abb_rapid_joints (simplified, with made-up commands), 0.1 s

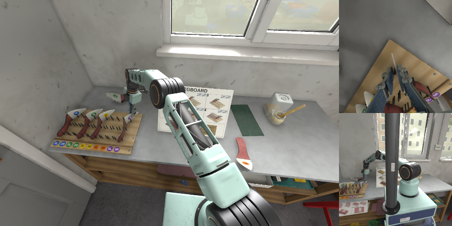R joints -30 74 13 42 -1 63 -105, 566 445 82, -9 19 -98, -66 -74 -8, 13. Torso joints 409. Base. Head 6 49. Camera -2 143 762, 66 7 -75, 10 -99 0
MoveAbsJ [-30.2,73.6,13.3,42.5,-0.8,62.7,-104.6], v10, fine, tool0;
g_MoveTo 13.0;
Set_torso [408.9];
Set_base [0.0,0.0,0.0];
Set_head [5.8,48.8];

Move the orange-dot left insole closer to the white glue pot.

MoveAbsJ [-29.8,70.8,13.3,44.8,-0.7,63.0,-103.7], v150, fine, tool0;
Set_base [0.0,-0.1,0.0];
Set_head [5.6,48.7];
